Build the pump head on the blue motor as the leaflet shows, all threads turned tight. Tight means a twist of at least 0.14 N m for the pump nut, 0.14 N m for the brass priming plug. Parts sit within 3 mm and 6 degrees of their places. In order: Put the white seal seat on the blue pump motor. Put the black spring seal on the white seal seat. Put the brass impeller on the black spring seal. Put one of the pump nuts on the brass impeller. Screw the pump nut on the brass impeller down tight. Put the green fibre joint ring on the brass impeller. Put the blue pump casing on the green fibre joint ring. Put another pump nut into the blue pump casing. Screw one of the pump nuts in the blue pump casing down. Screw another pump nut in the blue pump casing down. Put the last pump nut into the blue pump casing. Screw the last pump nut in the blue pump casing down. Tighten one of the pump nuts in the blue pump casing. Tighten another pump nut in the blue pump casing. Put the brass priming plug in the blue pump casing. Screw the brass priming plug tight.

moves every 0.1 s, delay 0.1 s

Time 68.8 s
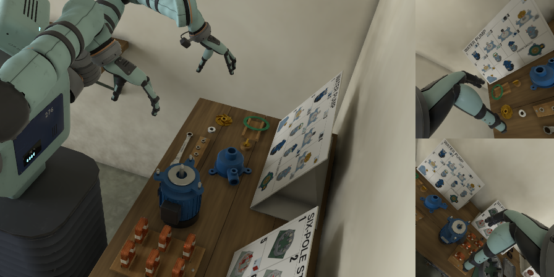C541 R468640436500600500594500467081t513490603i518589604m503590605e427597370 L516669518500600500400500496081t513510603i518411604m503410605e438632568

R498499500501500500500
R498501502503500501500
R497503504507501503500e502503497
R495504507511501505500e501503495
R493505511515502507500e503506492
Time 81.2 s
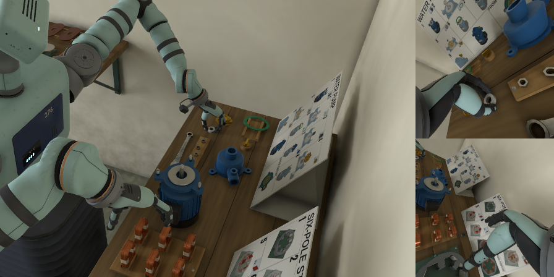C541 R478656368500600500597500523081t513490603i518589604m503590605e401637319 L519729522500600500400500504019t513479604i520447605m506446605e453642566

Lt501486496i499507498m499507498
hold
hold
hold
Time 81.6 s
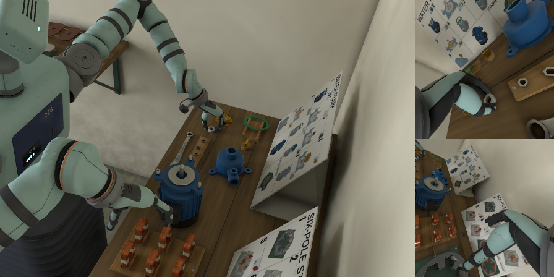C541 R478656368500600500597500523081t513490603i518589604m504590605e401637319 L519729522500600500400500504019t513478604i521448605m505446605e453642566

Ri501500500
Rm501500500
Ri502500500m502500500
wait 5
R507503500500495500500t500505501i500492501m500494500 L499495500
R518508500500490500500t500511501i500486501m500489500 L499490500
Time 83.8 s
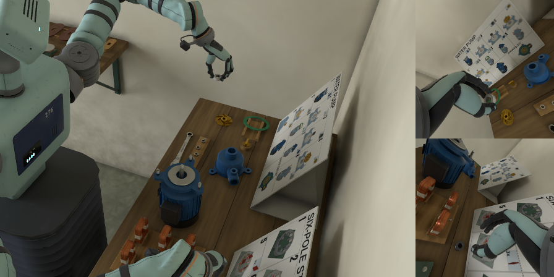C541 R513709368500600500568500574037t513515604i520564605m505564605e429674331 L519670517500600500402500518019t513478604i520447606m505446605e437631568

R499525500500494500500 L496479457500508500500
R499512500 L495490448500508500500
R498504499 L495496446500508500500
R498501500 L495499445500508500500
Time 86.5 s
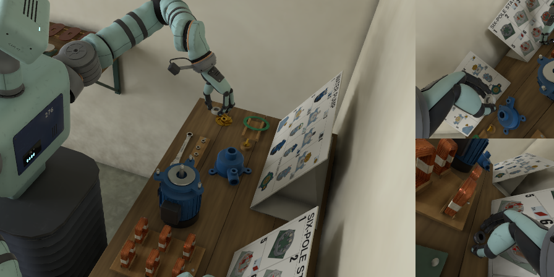C541 R513729368500600500563500578036t513515604i520564605m505564605e428685335 L516665467499600500411500545019t512479604i520448605m505446605e474636548

Rt500504500i500496500m500496500
Rt500503500i500496500m500496500
Rt500503500i500496500m500496500
Rt500503500i500496500m500496500 Lt502489497i499504499
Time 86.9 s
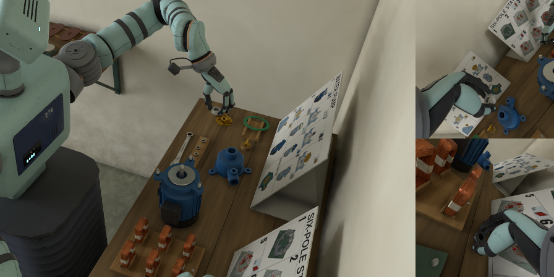C541 R513729368500600500563500578027t513519604i520559605m505558605e428685335 L516665467499600500411500545019t512479604i520448605m505446605e474636548

Rt499503500i500496500m500496500
Rt499503500i500496500m500496500
Rt500503500i500496500m500496500
Rt500499500i500499500m500501500
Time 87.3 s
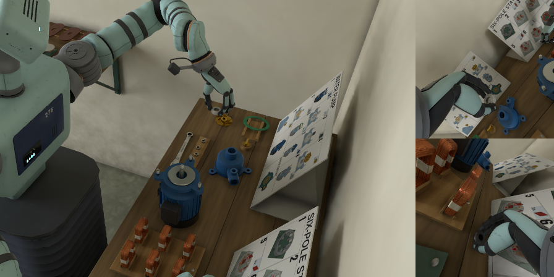C541 R513729368500600500563500578020t513522604i520554605m505554605e428685335 L516665467499600500411500545019t513479604i520447605m505446605e474636548

Rt501505499i500499499m500499499
Rt501511497i499497498m500497498
Rt501514496i499495498m500494498
Rt501512497i499494499
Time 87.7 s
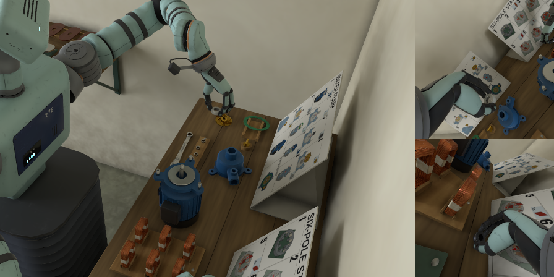C541 R513729368500600500563500578018t513523604i520554605m505554605e428685335 L516665467499600500411500545019t513479604i520447605m505446605e474636548

Rm500494498
hold
Ri499494498
hold
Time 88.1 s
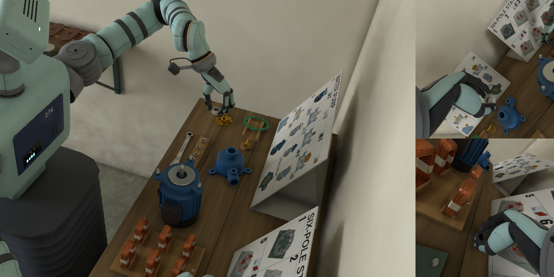C541 R513729368500600500563500578018t513524604i520554605m505554605e428685335 L516665467499600500411500545019t513479604i520447605m505446605e474636548

R499498500
R499495500
R499491501
R499489500
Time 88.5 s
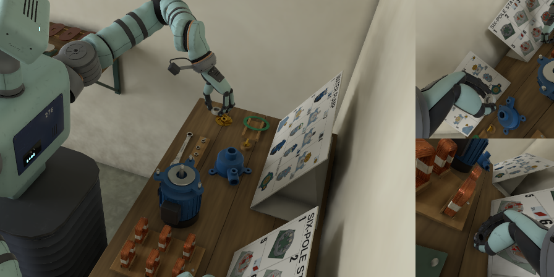C541 R513728368500600500563500578018t513524604i520553605m505554605e429684335 L516665467499600500411500545019t513479604i520447605m505446605e474636548

R499486500
R499475500
R499463500
R498459500
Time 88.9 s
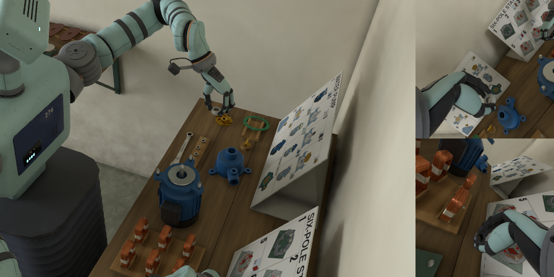C541 R513719368500600500563500578018t513524604i520553605m505554605e429679333 L516665467499600500411499545019t513479604i520447605m505446605e474636548

R498459500500501500500
R499458500500507500500
R499458501500514500500
R499459500500517500500
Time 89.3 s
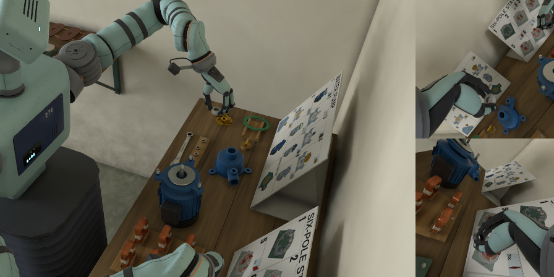C541 R513701368500600500569500573018t513524604i520553605m505554605e429669330 L516665467499600500411499545019t513479604i520447605m505446605e474636548

R499459500501517500500 Lt500490498
R499458500501517500500
R497458500500517500500
R493460498500517500500
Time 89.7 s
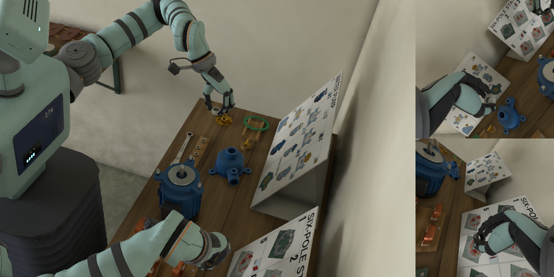C541 R513683368500600500586500552018t513524604i520553605m505554605e428657329 L516665467499600500411499545019t512479604i520447605m505446605e474636548

R488462497500517500500
R479467494500517500500
R471474491500517500500
R465484489500517500500
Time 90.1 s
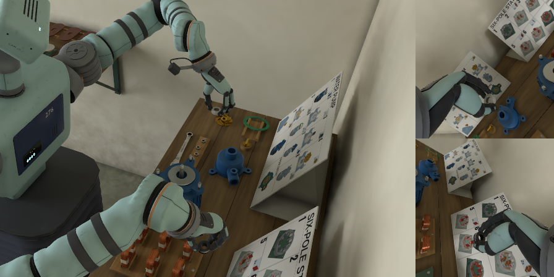C541 R506668366500600500596500527018t513524604i520553605m505554605e420646325 L516666467499600500411499545019t512479604i520447605m505446605e474636548

R461492487500518500500
R460497487500518500500
R460499487500517501500
R461500487500517501500
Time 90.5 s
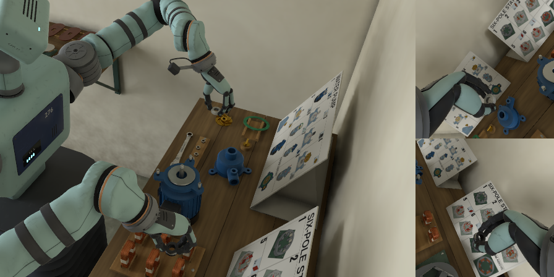C541 R490665360501600500600499500018t513524604i520553605m505554605e404640319 L516665467499600500411500545019t512479604i520447605m505446605e474636548

R464500489500516501500
R478500494500509501500
R492499498
hold
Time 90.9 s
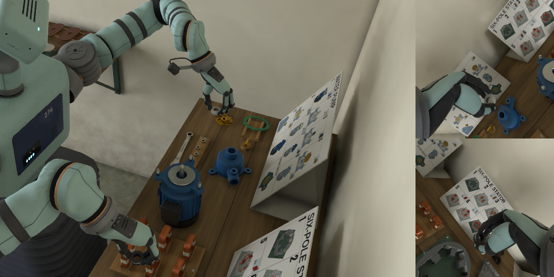C541 R478665356501600500598499482018t513524604i520553605m505554605e395638317 L516665467499600500411500545019t512479604i520447605m505446605e474636548

R500499501500500501500
hold
hold
R498499500
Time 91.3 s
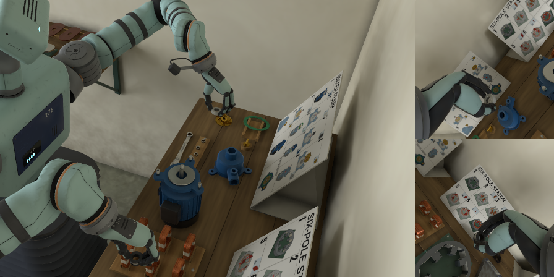C541 R478665356500600500598500482018t513524604i520553605m505554605e395637317 L516666467499600500411499545019t512479604i520447605m505446605e474636548

hold
B498502505
B494506518
B489509530
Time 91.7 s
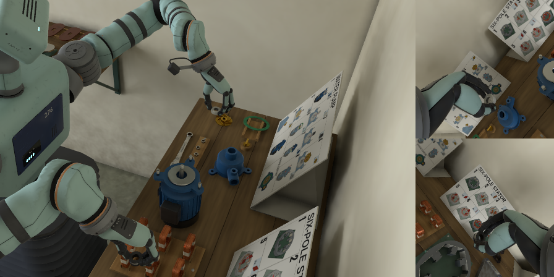C541 R479666357500600500599500483018t513524604i520553605m505554605e398638319 L515665469499600500410499543019t512479604i520447605m505446605e471636552

B488510533
B492508524
hold
hold
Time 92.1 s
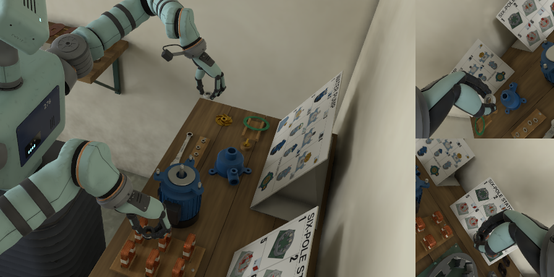C541 R482664373501600499600499491018t513524604i520553605m505554605e405638325 L510665487500600499407500536019t512479604i520447605m505446605e462636562

hold
hold
hold
hold
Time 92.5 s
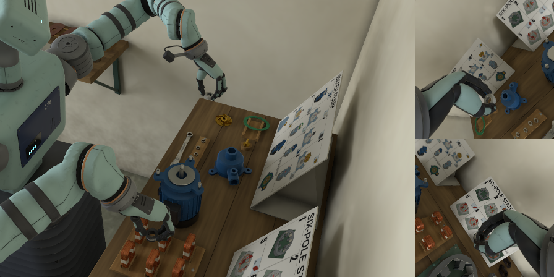C541 R484666370500600500600500491018t513524604i520553605m505554605e404638324 L511666484499600500407499536019t512479604i520447605m505446605e462636562

hold
hold
hold
hold
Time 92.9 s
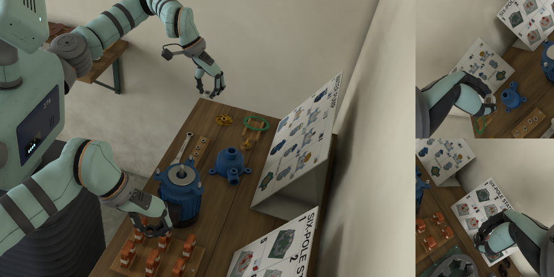C541 R483665371500600500600500491018t513524604i520553605m505554605e405638324 L510665485499600500407500536019t512479604i520447605m505446605e462636562

L492498477500506500500
L484498456500512500500
L483498448500513499500
L484498447500513499500t500487497i500505499m500506498
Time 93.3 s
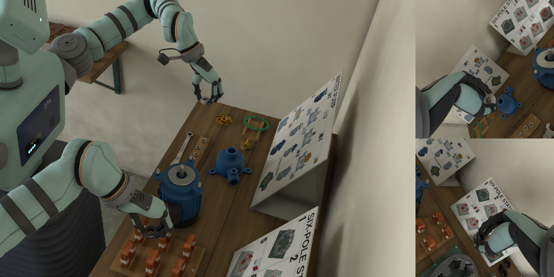C541 R483665371500600500600500491018t513524604i520553605m505554605e405638324 L507665472499600500412499547019t512479604i520447605m505446605e471636552

L483499447500513500500t500486496i500506498
L483500448499513500500t500485496m500507497
L483502448499514500500t501486496i499506498
L484506450499514500500m500508497
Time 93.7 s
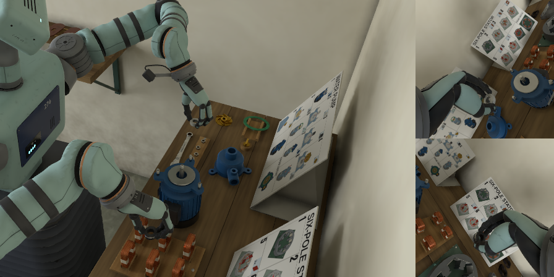C541 R483666370500600500600500491018t513524604i520553605m505554605e404638324 L500666448500600501423499564019t512478604i521448605m505446605e481636534

L487514461499513499500
L491520474499512499500
L495517487499508500500
L498510498t502488497i499504499m500507497
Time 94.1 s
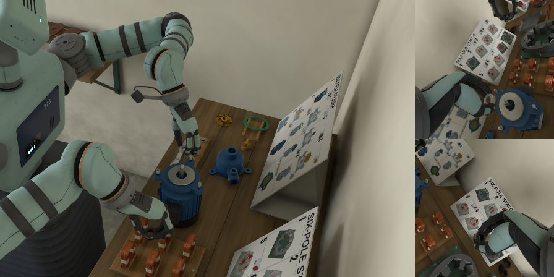C541 R483666370500600500600500491018t513524604i520553605m505554605e404638324 L496673432500600501436499577019t512478604i521448605m505446605e485642524

L499504502t502490497
L499501502t502490498m500506498
hold
hold
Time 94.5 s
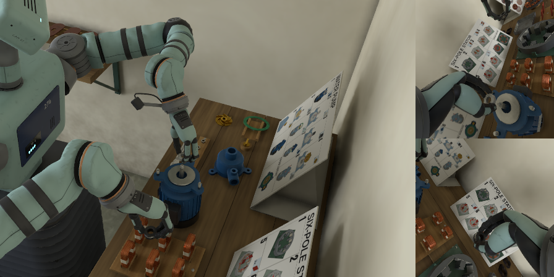C541 R483665370500600500600500491018t513524604i520553605m505554605e404638324 L496675432500600500437500578019t513479604i521448605m506446605e486643524

hold
hold
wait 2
L499498502
hold
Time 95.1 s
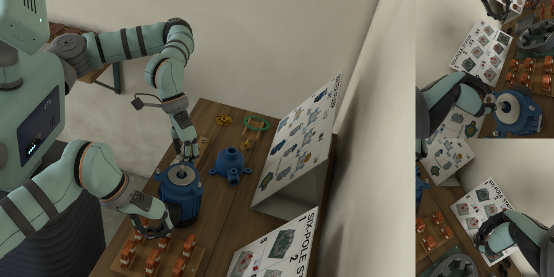C541 R483666370500600500600500491018t513524604i520553605m505554605e404638324 L496675432500600500437500578019t513479604i521448605m506446605e485643524

L499499502
hold
hold
L498503501
L497509501500500499500
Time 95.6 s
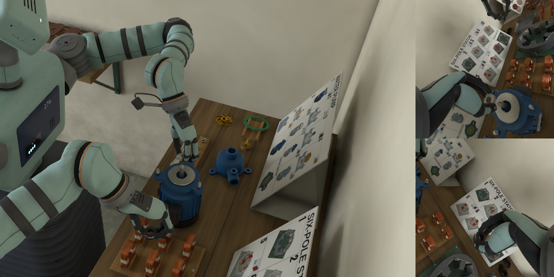C541 R483666370500600500600500491018t513524604i520553605m505554605e404638324 L496676432500600500437500578019t513479604i521448605m506446605e486644524

L497515501501500498500
L497517501
L498512501
L499506502
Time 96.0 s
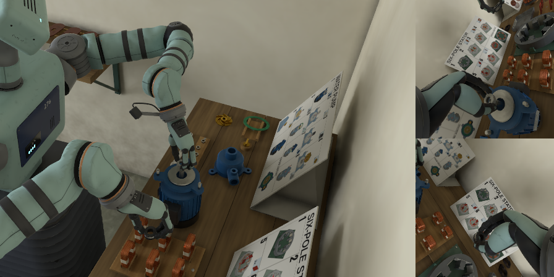C541 R483666370500600500600500491018t513524604i520553605m505554605e404638324 L495683432502600501437500578019t513479604i521448605m506446605e486647524

hold
L499499501
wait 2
L499499501
L499501501
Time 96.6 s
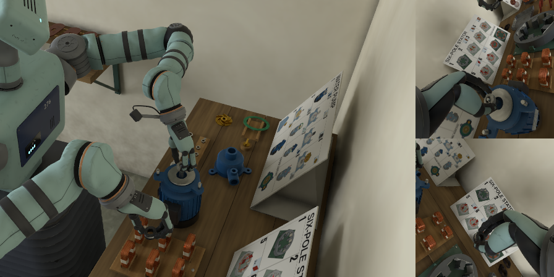C541 R483666370500600500600500491018t513524604i520553605m505554605e404638324 L495684433502600501437500578019t513479604i521448605m506446605e486648525

L499503501
L499503501
L499503501
L499503501
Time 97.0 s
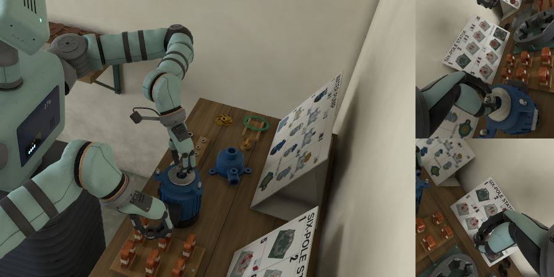C541 R483666370500600500600500491018t513524604i520553605m505554605e404638324 L495686433502600501437500578019t513478604i521448605m506446605e486649525

L499503501
L499503501
L499503501
L499503501
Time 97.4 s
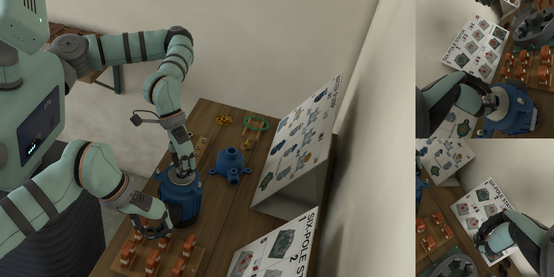C541 R483666370500600500600500491018t513524604i520553605m505554605e404638324 L495688433502600501437500578019t513478604i521448605m506446605e486651525

L499504501
L499504501
L499503501
L499501501
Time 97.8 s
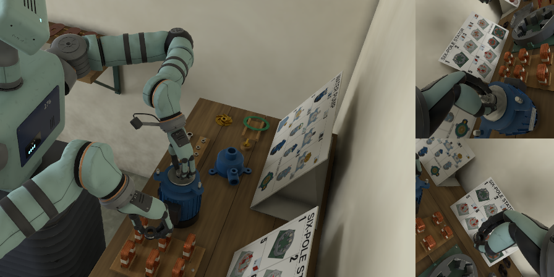C541 R483666370500600500600500491018t513524604i520553605m505554605e404638324 L495690433502600501437500578019t513479604i521448605m506446605e487652525

hold
hold
Lt501495499i499502500m500503499
Lt500501500i500501500m500501500
Li500499500m500499500
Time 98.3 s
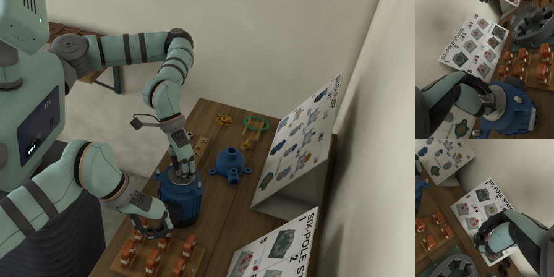C541 R483666370500600500600500491018t513524604i520553605m505554605e404638324 L495690433502600501437500578020t513479605i520447606m506446605e487652525

Lt500501500i500498500m500498500
Lt500502500i500497500m500497500
Lt500503500i500496500m500497500
Lt500508500i500488500m500492500
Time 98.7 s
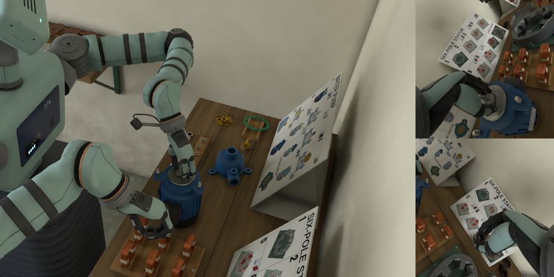C541 R483666370500600500600500491018t513524604i520553605m505554605e404638324 L495690433502600501437500578024t513481605i521446605m506443606e487652525

Lt500507500i500486500
Lt500506500i499487499
Lt500501500i499492499
Lt500499500
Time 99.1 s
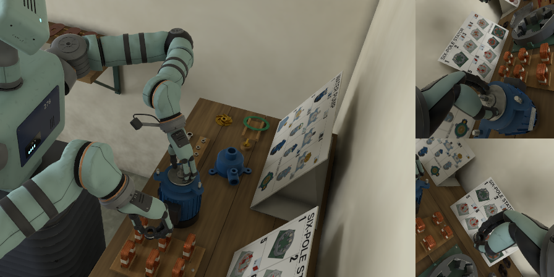C541 R483666370500600500600500491018t513524604i520553605m505554605e404638324 L495690433502600501437500578041t512488605i520432605m506436605e487652525

Lt500498500i500503501
Li500505501
Lt500495499i500502500m500501499
Lt501490499i500503500m499504499
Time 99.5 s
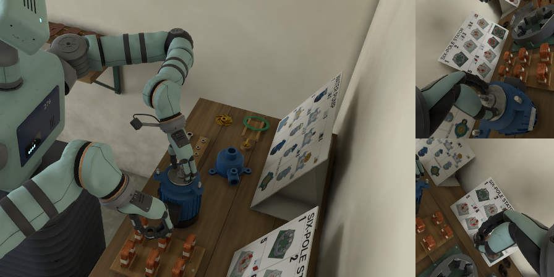C541 R483666370500600500600500491018t513524604i520553605m505554605e404638324 L495690433502600501437500578040t513487605i520433606m506436605e487652525

Lt500501500m500499500
Lt500503500i500503500
Ri500495499m499494498 L499493501
L499484501t500502500m500499500
